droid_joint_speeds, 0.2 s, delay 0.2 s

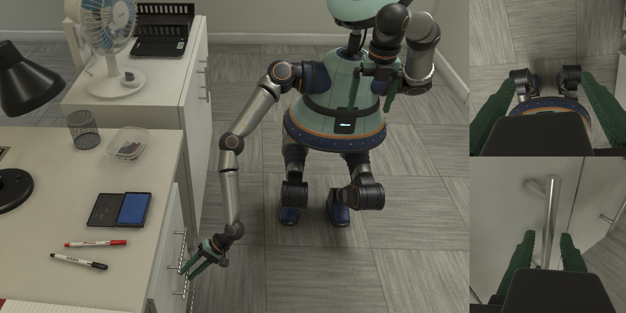R joints 54 38 -96 46 -157 55 44, 542 -538 366, 34 -70 -63, 1 68 -74, 30. L joints 147 -17 -135 34 -13 111 -138, 410 -34 960, 0 0 -100, 0 -100 0, 80. Torso joints 14. Camera 1248 -343 1514, -75 -3 -66, -4 100 -1

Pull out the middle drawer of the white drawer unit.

[0.00, 0.00, 0.00, 0.02, 0.00, 0.01, 0.00, 1.00, 0.00, 0.00, 0.00, 0.00, 0.00, 0.00, 0.00, 0.00, 0.000]
